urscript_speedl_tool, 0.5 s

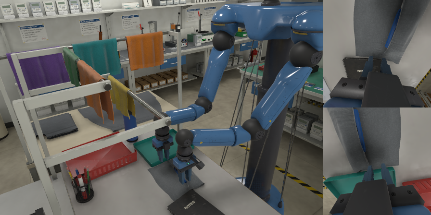R -28 768 960, 0 100 0, -86 0 -51, 25. L 66 767 802, 0 100 0, 86 0 52, 25. Base. Camera 834, -2 45 89, 100 5 0

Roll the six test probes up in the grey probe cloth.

speedl(in_tool([0.037, -0.022, -0.011, 0.00, 0.00, 0.00]), a=5) # right
rq_move(124) # right
speedl(in_tool([-0.012, -0.011, -0.006, 0.05, 0.00, 0.02]), a=5) # left
rq_move(179) # left
set_base([0.000, 0.000, 0.000])
